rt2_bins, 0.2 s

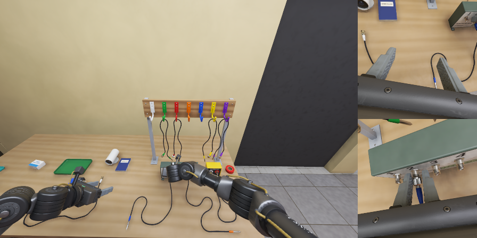R 655 48 84, 59 13 -80, -1 -98 -17, 18. L 491 348 209, 67 -23 -71, -33 -95 0, 75. Base. Head 0 31. Camera 140 1 787, 85 0 -52, 0 -100 0

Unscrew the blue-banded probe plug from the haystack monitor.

0 128 128 116 128 128 128 213 128 128 128 128 128 128 82 128 128 128 128 128
